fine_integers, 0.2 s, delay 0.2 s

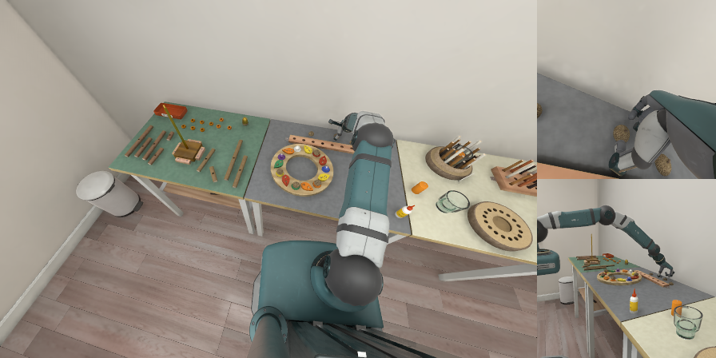R 804 -151 14, 7 15 -99, 90 -44 0, 28, tips 16 17 107, 16 76 107, 6 43 74. Base. Camera 9 178 773, 53 4 -85, 7 -100 0
80440,-15110,1398,-25797,-16110,-2191,2798,1595,1693,10666,1639,7636,10734,631,4345,7432,0,0,0

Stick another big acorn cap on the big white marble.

80638,-15215,-336,-25841,-16072,-2274,1948,1687,2272,10665,1696,6961,10785,632,4346,7444,0,0,1
